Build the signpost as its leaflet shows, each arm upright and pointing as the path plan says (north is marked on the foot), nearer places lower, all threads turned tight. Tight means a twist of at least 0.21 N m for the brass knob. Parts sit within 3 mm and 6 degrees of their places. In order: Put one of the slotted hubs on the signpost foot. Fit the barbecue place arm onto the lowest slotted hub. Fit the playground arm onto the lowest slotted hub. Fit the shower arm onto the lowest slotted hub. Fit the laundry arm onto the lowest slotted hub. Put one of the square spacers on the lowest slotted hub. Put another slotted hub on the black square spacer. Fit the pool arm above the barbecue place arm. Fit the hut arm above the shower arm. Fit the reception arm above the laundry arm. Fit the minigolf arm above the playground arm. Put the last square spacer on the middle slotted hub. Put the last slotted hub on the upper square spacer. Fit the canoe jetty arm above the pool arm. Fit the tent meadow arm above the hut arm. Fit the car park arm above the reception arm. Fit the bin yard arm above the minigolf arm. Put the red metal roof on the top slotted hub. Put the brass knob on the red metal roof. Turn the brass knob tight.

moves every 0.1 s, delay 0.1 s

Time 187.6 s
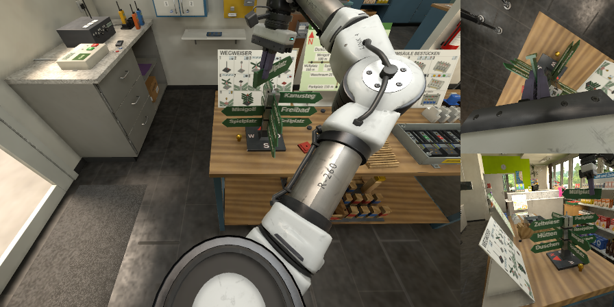C550 R526571386485598486432500574003e553538309

R497501510501538499500
R497501510500538500500
R497502510500537500500e505503497
R498503510500538500500e508510499
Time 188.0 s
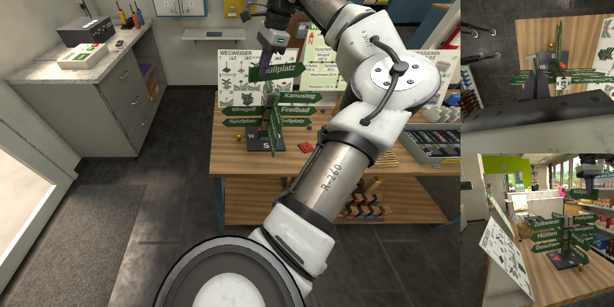C550 R525572390481598497488500599003e554536306

R498503510501538500500e507508499
R498503510501538500500e505507500
R499504510500538500500e503505500
R499505510500538500500e502506502
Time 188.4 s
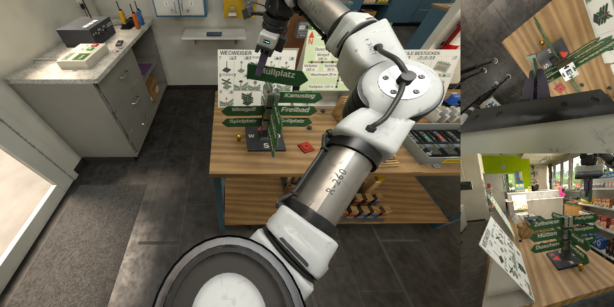C550 R524573394482598507535500594003e557539306

R499505510500538500500e500503502
R499506510501538500500e499504504
R500505510501538500500e498504504
R500506509500538500500
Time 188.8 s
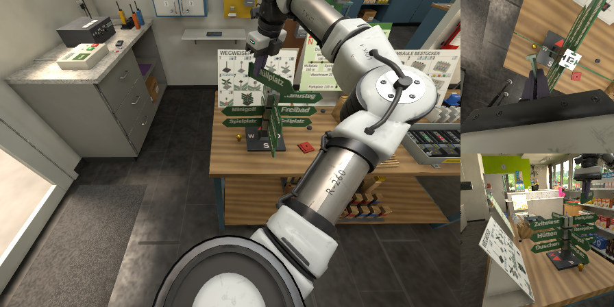C550 R524575399489598516583500556003e557541307

R500506509500538500500e494501506
R501506509501538500500e494504508
R501507509501538500500e492503508
R502507508500538500500
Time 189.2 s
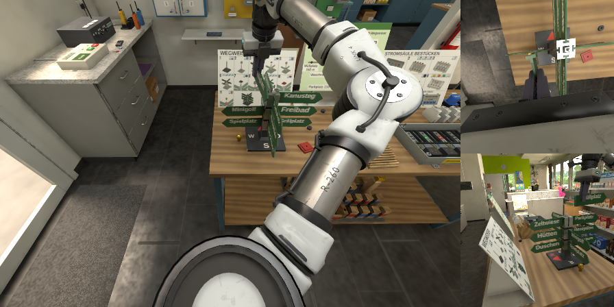C550 R524578402499598519600500505003e555542310

R502507508500538500500
R502508507501538500500
R502509507501538500500
R504509507501538500500
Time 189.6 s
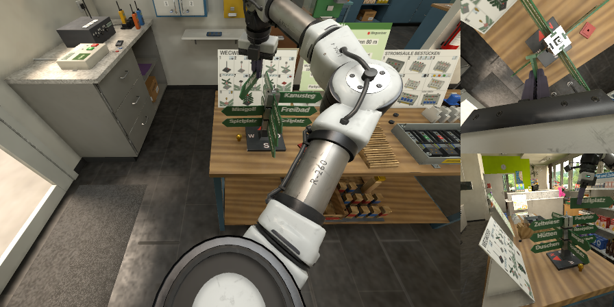C550 R524580405508598517591500458003e550541313

R503509508501538500500
R504510507501538500500
R505511506500537500500
R507512506500535500500
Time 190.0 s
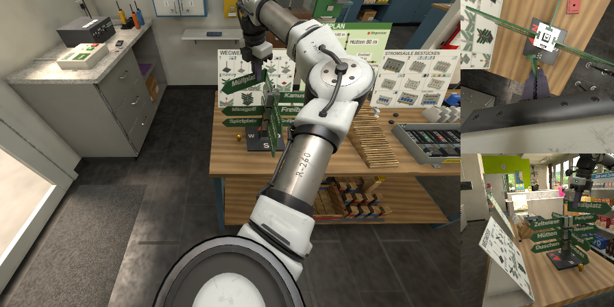C550 R526585409517598510549500413003e543542318

R507512506500532500500
R508510504501523500500
R508507502501514500500
R506503501500506500500
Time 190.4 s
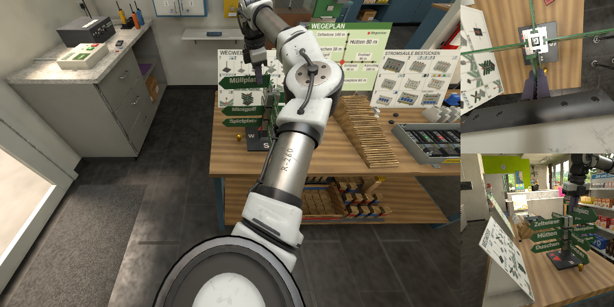C550 R529590411520598501506500400003e537545323

hold
R500500500
hold
hold
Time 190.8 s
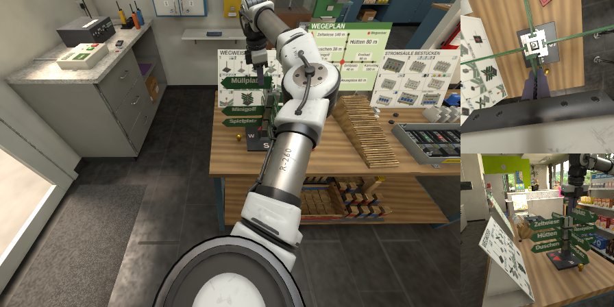C550 R530591411520598500501500400003e537546324

R499501498
R498502496
R498504496
R499505498
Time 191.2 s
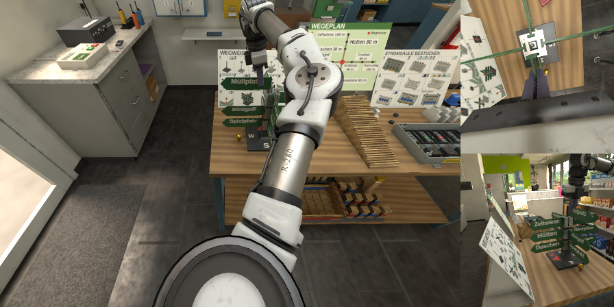C550 R530591411520598500501500400003e538546323

R500505500
R500504501
R500504500
R500504500
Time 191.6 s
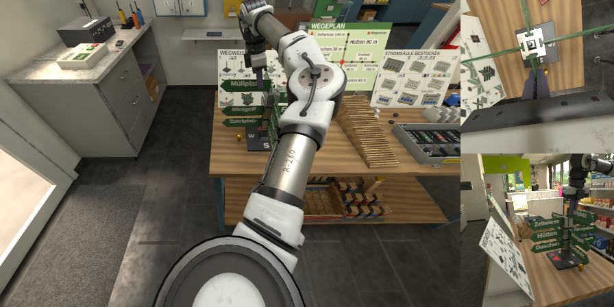C550 R530593410520598500501500400003e539546323

hold
R500501500
hold
hold
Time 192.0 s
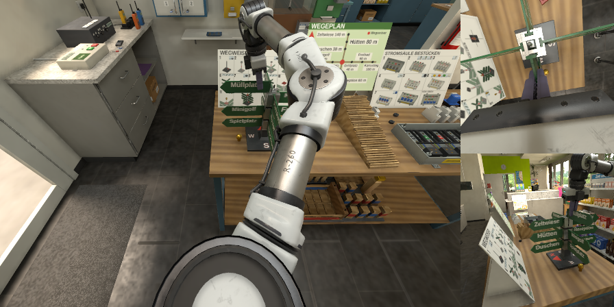C550 R530595410520598500501500400003e539547323

R500506500
R500512500
R500518500
R500519500
R500518500
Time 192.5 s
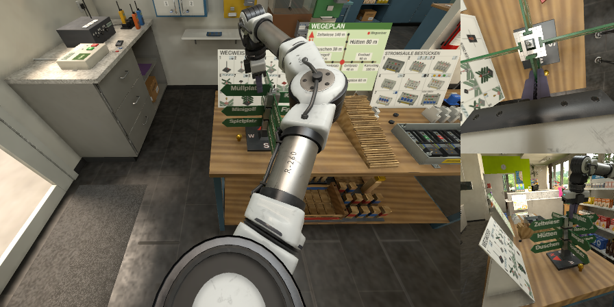C550 R530599410520598500501500400003e540548323

R500514500
R500510500
R500507500500501500512
hold
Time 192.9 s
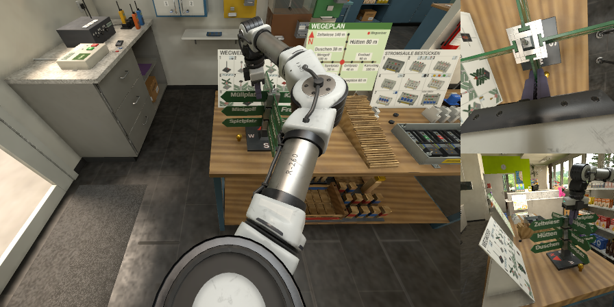C550 R530605410520598500501500400003e542551323

hold
hold
hold
hold
R499493500
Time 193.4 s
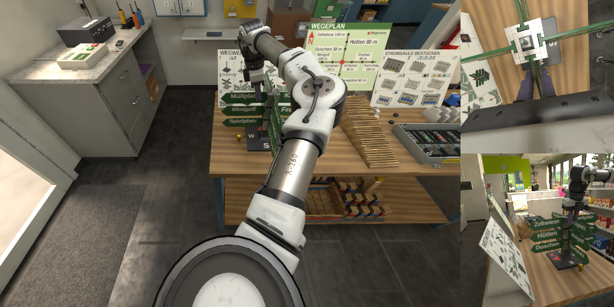C550 R530606410520598500500500400015e542551323

R497485500
R494472500
R493465498500499500540
R500467490500499499540
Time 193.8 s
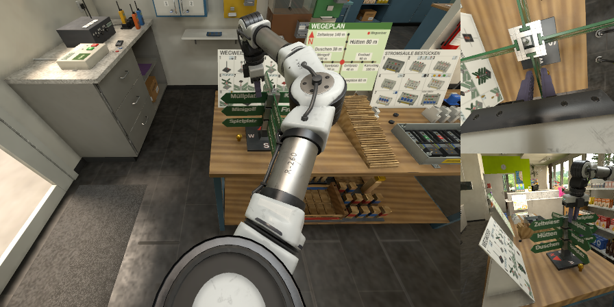C550 R529600410520598500500500400015e540549323

R510477480500500497540
R523484467500501496540
R532487457500500495540
R538491451499500495527e544486457
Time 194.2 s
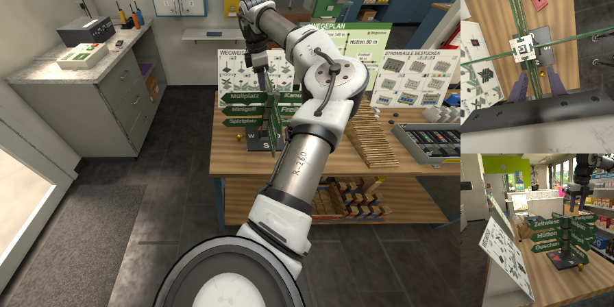C550 R531590404523597500501500400038e546541316

R540494450499499495500e544495457
R544500454499498495500e541499455
R548507459500496495500
R551515467499492496500e533508458
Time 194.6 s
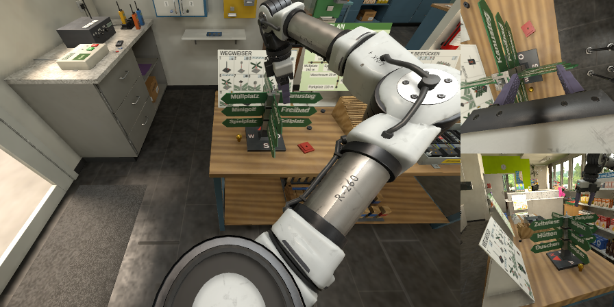C550 R546587385530595501502500400072e563537298

R553522475499490497500e533523464
R554529486499488499500e529529470
R553534493500486499500
R550537500500485499500
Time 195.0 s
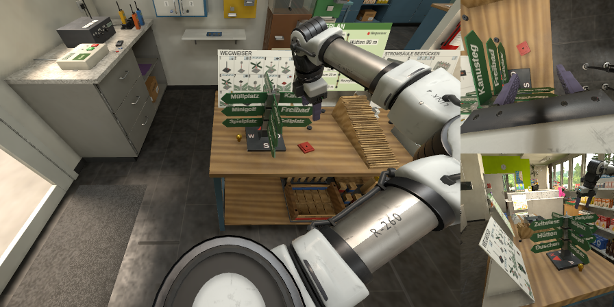C550 R570595371534594506516500401072e577544282

R547539504500485499500
R544543509500486499500
R539547513501488498500
R528549518502491496500
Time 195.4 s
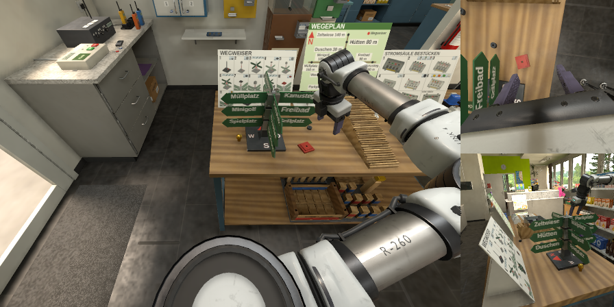C550 R587609372533594512535500406072e583555276

R515550523502495495500
R499549528503500493500
R486547531504505492500
R480544529504506492500
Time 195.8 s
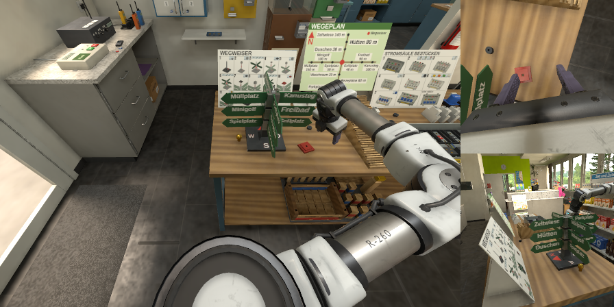C550 R597632381537591518544499410072e583566282

R482540525504506493500
R488530517503505495500
R494519510
R498509504
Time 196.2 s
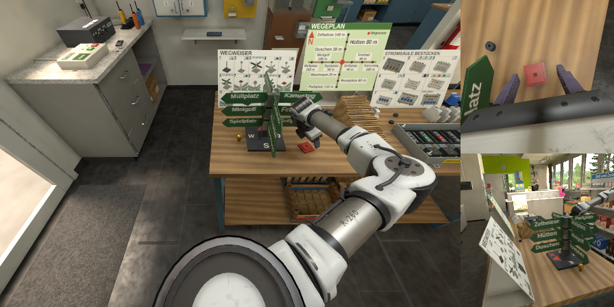C550 R590648391547586518537500407072e577575294

hold
hold
hold
R498505501
R497510502
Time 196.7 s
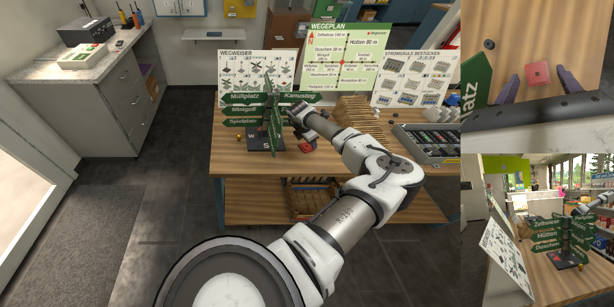C550 R590651392548586518536500407072e576576295

R498516502500499500500
R501518502
R503519501
R502517501501500500460
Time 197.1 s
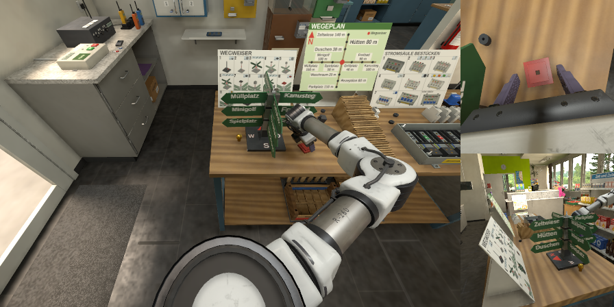C550 R589657393548586519537500407072e575579297

R502511501501500500460
R501505500500500500460
hold
R499501501500500500460
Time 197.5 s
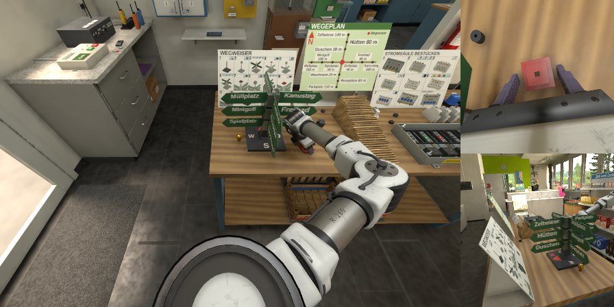C550 R590661393548586519537501407072e575582297

R500502501500500500460
R500502501500500500490
R500502500500500500490
R500502500500500500490
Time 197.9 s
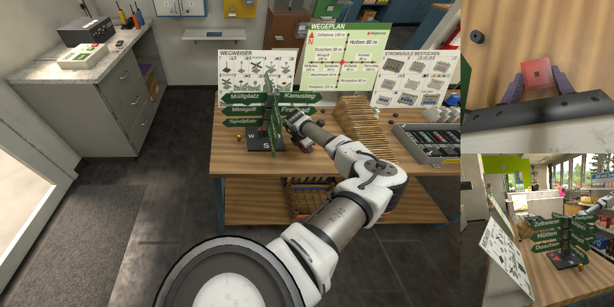C550 R590661393548586519537500407055e575582298

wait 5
R499494499
R499486498500500501500
R502475490499503503500
R505468478498507506500
R508465466497510510500
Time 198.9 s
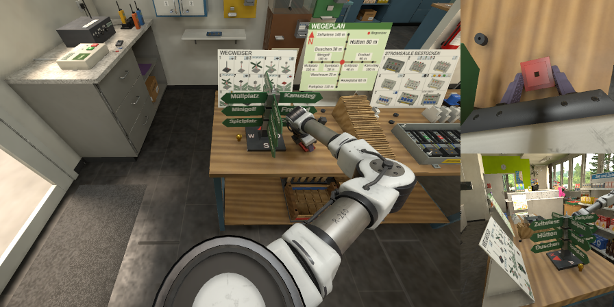C550 R590656391547587518535500406055e576579295

R511464458496513512500
R510462455496514514500
R505459456497513514500
R495454462498511512500
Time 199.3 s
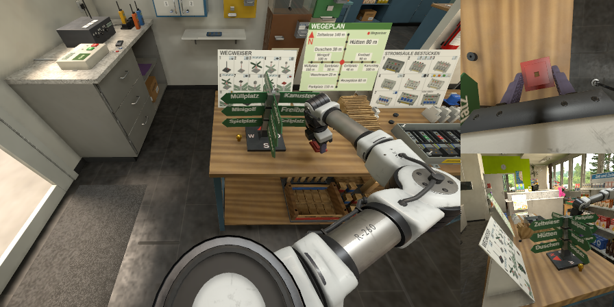C550 R594641376534594507519501402055e583571283

R483450469498509510500
R471448479499506508500
R463449487499503505500
R457451497
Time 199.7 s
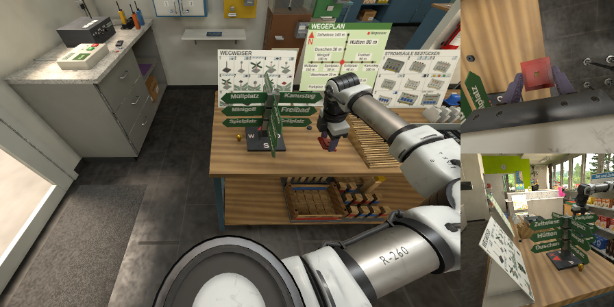C550 R590624363522597502507501400055e585562272

R454454504
R451460514500500499500
R451465521500500497500
R451471529500500494500
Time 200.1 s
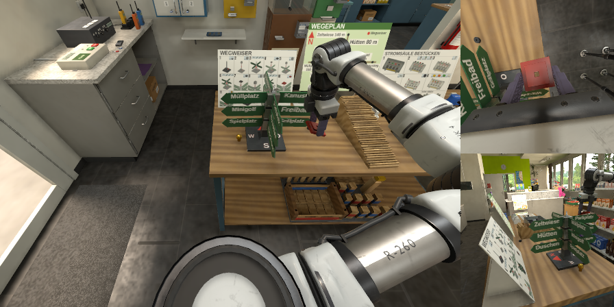C550 R570602364520598502505500400055e581551277

R451476534500500493500
R453482538501501492500e465489549
R455486541501501492500
R456489544501501491500
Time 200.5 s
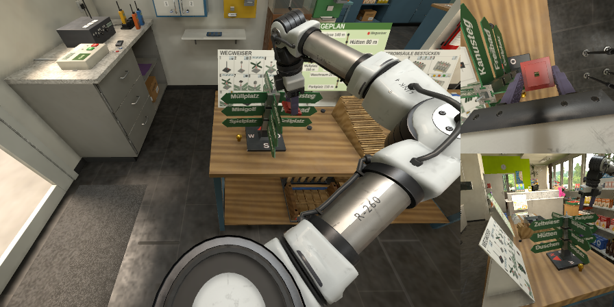C550 R552592375528596501505499400055e569544295

R458490546501501490500
R460491547501502490500
R464492546501501490500
R474494542501501491500
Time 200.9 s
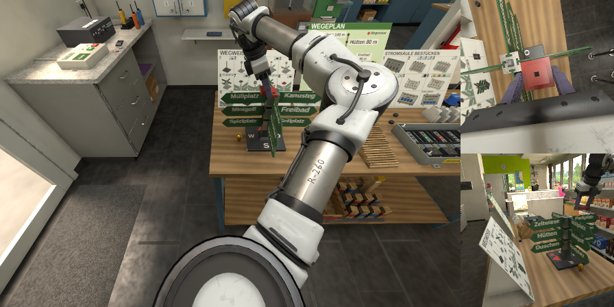C550 R533588397542591500503499400055e547543316

R486497535501501492500
R501499523501501495500
R510501512501500497500
R511501505
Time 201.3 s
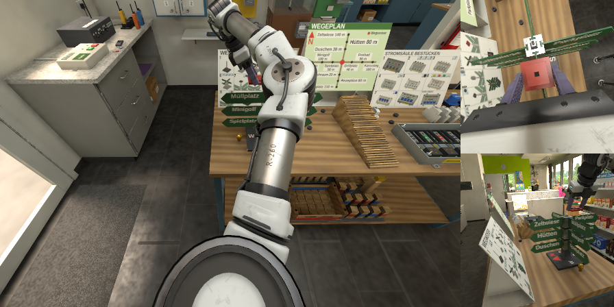C550 R525586411551586500501499400055e527546327

hold
hold
hold
R508501499
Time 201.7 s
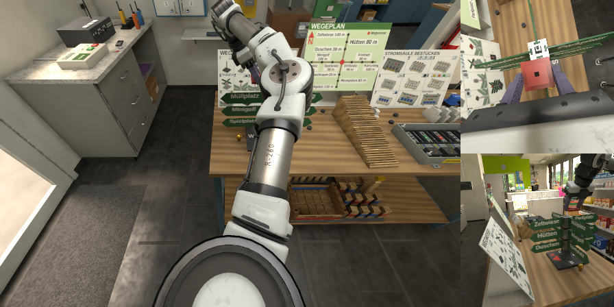C550 R528586412552585500501500400055e527546328

R516501498
R524501497
R528501496
R527502496500499501500
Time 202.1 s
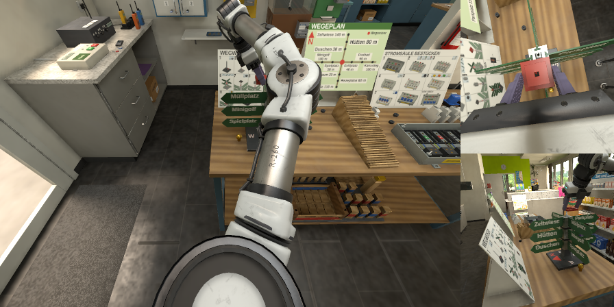C550 R534587412552585500501500400055e531546326

R522502497
R514503498
R507505499
R502507500
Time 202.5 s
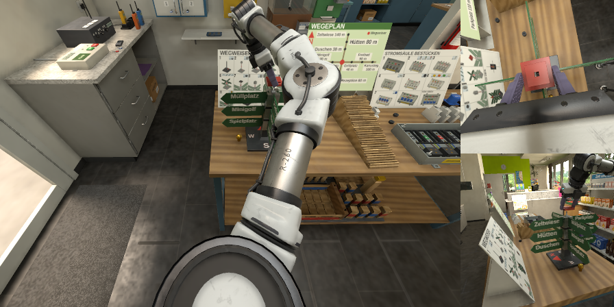C550 R543588410551586501502500400055e537546323

R500508500
R500509500
R500510500
R500510500
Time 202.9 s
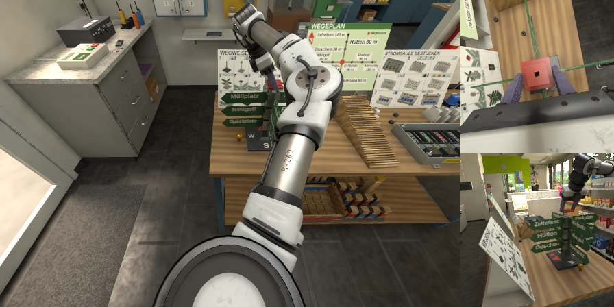C550 R543591410551586501502500400055e538547323

R500510500
R500509500
R500508500
hold
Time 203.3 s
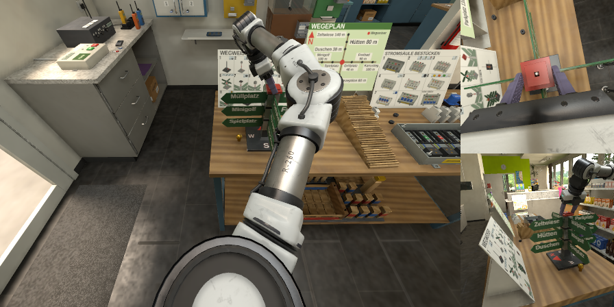C550 R543595410551586501502500400055e539549323

hold
hold
R500500500
R500501500
hold
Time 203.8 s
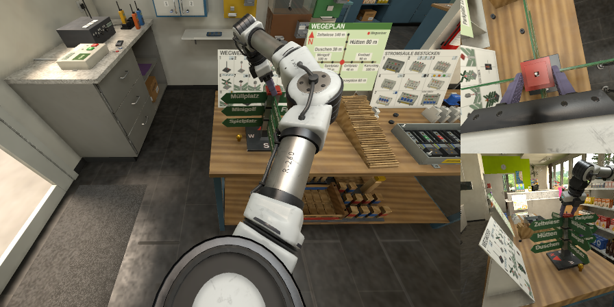C550 R543597410551586501502500400055e540549324

R500501500
hold
hold
R500500500500500500514
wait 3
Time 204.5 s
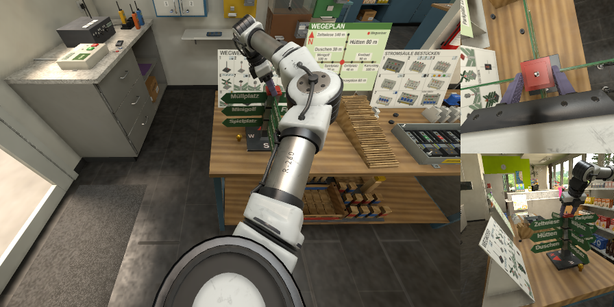C550 R543597410552586501502500400055e540550324

hold
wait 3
R496494500
R492488499
R484482495500497499500
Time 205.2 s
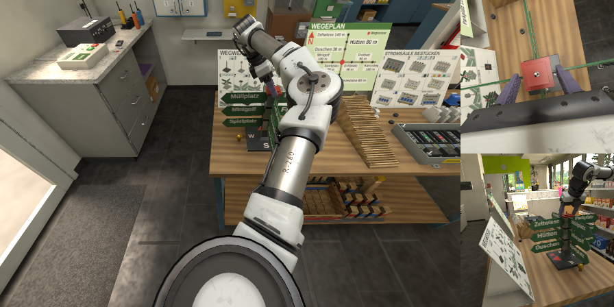C550 R543597410552586501502500400069e539549324

R478481490500493497468
R471486481500487495500
R466494473501481493500
R465505470502477492500
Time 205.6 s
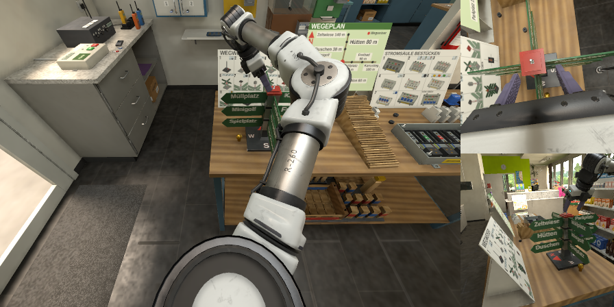C550 R534589406554584506512500401069e540543321

R467516472502475492500
R473530478502474493500e524509488
R478541484502474494500e527524493
R484549490502474496500e525527494
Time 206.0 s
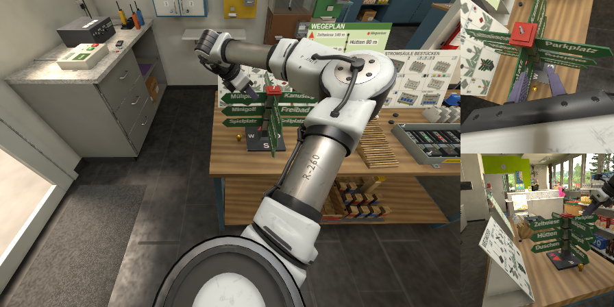C550 R521595395557576530546500411037e549540313

R487553494502475497500
R489555498501475498500
R490555502501475498500
R492556506501476499500
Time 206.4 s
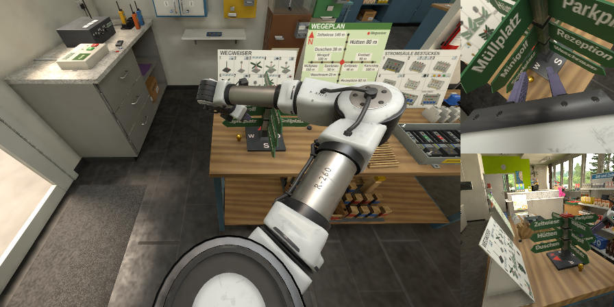C550 R514616392546573551575500434037e558550311

R493556509501477499500e512525497
R495552513501479500500e507520499
R498546515501483500500e504519501
R501534514501490500500
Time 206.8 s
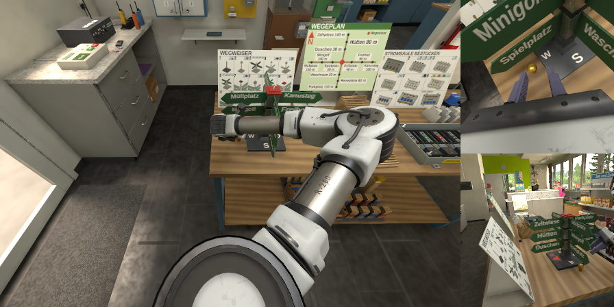C550 R511639395527571565592499462037e563560310

R502521511500495500500
R501509507
hold
hold
